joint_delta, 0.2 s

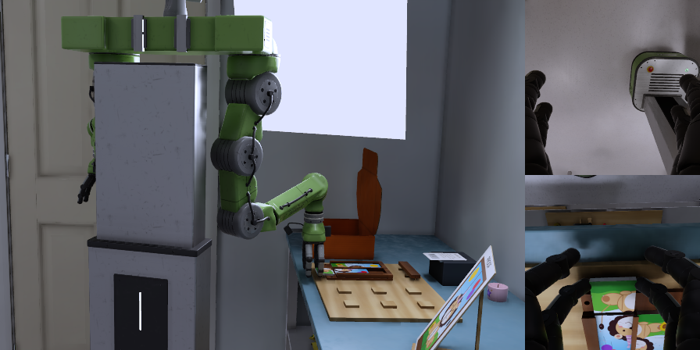R joints 31 -19 13 112 131 133 84, 312 -341 34, 1 -2 -100, 96 27 1, 63, tips 18 -39 147, 18 40 147, -18 32 149, -18 -31 149. L joints 36 -40 89 65 61 -149 116, 355 393 187, 0 0 -100, 0 -100 0, 126, tips 18 74 147, 18 -74 147, -18 -74 147, -18 74 147. Torso joints 778. Base. Camera -1335 -558 560, 96 22 -14, 23 -97 3

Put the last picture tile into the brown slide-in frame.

R511511499489502496492499t500500500i500500500m500483497r500518496 B500500500
